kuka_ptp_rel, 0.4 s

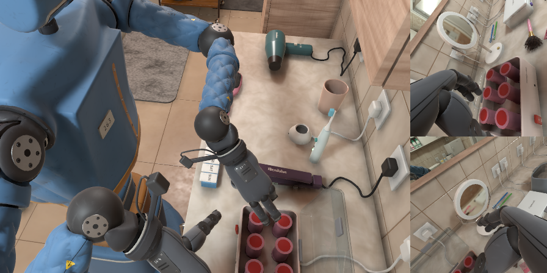R joints 21 68 9 142 54 -90 126, 458 -342 1154, 60 55 -58, 51 -82 -24, 96, tips 17 -13 122, 29 106 124, 6 107 125, -18 107 121. L joints 85 -4 -86 87 38 -71 40, 512 -168 1004, 32 11 -94, -62 77 -12, 71, tips 16 -3 124, 28 -91 125, 6 -91 125, -13 -41 64. Torso joints 375. Camera 448 -538 1680, -9 63 -77, 99 14 0

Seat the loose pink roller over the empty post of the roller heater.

R: PTP_REL {A1 0.06, A2 0.01, A3 -0.01, A4 -0.04, A5 0.04, A6 0.00, A7 -0.02}
L: PTP_REL {A1 7.51, A2 5.88, A3 0.23, A4 13.34, A5 6.27, A6 -5.63, A7 5.84}
L: GRIP(72.6)
L: SET_ring({ring_x 0.1, ring_y 0.7, ring_z 1.1})
